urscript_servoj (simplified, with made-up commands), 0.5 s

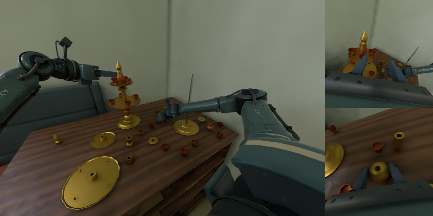R joints 101 70 -121 98 -135 39 67, 580 -441 23, 71 -16 -69, -21 -98 0, 56. L joints 88 -3 -50 53 -88 49 -27, 616 -181 347, 31 -92 -24, -95 -32 2, 60. Torso joints 265. Base. Head -39 29. Camera 101 -58 440, 68 -55 -48, -63 -78 0
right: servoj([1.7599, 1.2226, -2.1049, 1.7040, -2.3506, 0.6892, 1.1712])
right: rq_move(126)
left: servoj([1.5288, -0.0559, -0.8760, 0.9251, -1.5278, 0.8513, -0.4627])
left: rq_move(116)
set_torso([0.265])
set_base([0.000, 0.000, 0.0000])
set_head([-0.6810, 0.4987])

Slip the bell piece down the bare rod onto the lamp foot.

right: servoj([2.0143, 1.2456, -2.0679, 1.7604, -2.0606, 0.8636, 0.8980])
right: rq_move(149)
left: servoj([1.5304, -0.0548, -0.8758, 0.9273, -1.5281, 0.8519, -0.4602])
set_base([0.000, 0.000, 0.0001])
set_head([-0.6836, 0.4986])
